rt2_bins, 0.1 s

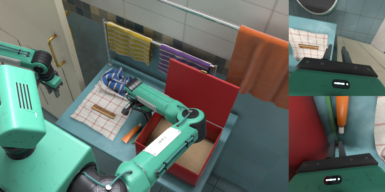R 577 -67 20, 0 -34 -94, 2 94 -34, 12. L 398 321 164, -1 1 -100, -1 100 1, 33. Base. Camera -87 -480 1328, 48 31 -82, 53 -85 -1

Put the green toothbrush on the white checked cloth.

0 128 128 128 129 128 128 235 128 128 128 128 128 128 179 128 128 128
